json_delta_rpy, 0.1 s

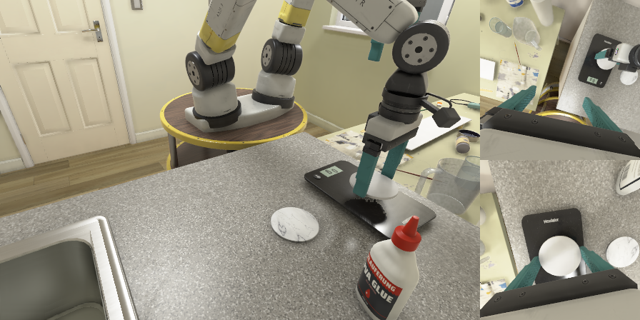R 653 -111 66, 0 0 -100, 0 -100 0, 93. L 512 80 278, 0 0 -100, 0 -100 0, 110. Camera 853 -621 396, -67 52 -52, 60 80 2

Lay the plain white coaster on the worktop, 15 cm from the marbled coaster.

{"right": {"position": {"x": -0.9, "y": -3.9, "z": 0.1}, "grip": 0.76}}
